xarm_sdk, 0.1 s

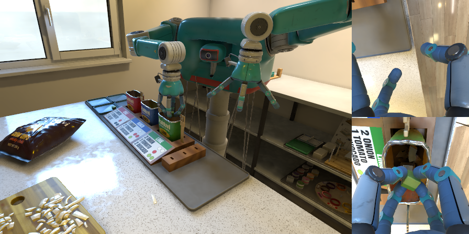R 440 64 120, 1 0 -100, -54 84 0, 17, tips 0 -14 122, 14 0 122, 0 16 122, -15 0 122. L 391 300 209, 2 -4 -100, -92 -39 0, 40, tips 0 26 123, 95 0 110, 0 -26 123, -96 0 109. Base. Camera 976 567 449, -68 -60 -42, -67 74 2
right.set_servo_cartesian([439.9, 63.7, 120.2, -179.8, 0.4, -147.3])
right.set_gripper_position(113)
right.move_thumb(0.0, -14.4, 122.4)
right.move_index(14.1, 0.0, 122.3)
right.move_middle(0.0, 15.9, 122.2)
right.move_ring(-14.8, 0.0, 122.2)
left.set_servo_cartesian([391.3, 299.9, 208.6, 180.0, -2.4, -67.1])
left.set_gripper_position(267)
left.move_thumb(0.0, 26.4, 123.0)
left.move_index(95.1, 0.0, 109.6)
left.move_middle(0.0, -26.5, 123.1)
left.move_ring(-95.9, 0.0, 108.7)
base.move(0.0, 0.0, 0.0)

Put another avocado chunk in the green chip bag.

right.set_servo_cartesian([439.8, 63.7, 120.2, -179.8, 0.4, -147.3])
right.set_gripper_position(115)
right.move_thumb(0.0, -15.4, 122.5)
right.move_index(15.1, 0.0, 122.3)
right.move_middle(0.0, 16.9, 122.2)
right.move_ring(-15.8, 0.0, 122.2)
left.set_servo_cartesian([391.1, 299.7, 208.7, 179.9, -2.3, -67.1])
left.move_thumb(0.0, 26.5, 123.0)
left.move_index(96.7, 0.0, 108.0)
left.move_middle(0.0, -26.6, 123.0)
left.move_ring(-96.1, 0.0, 109.3)
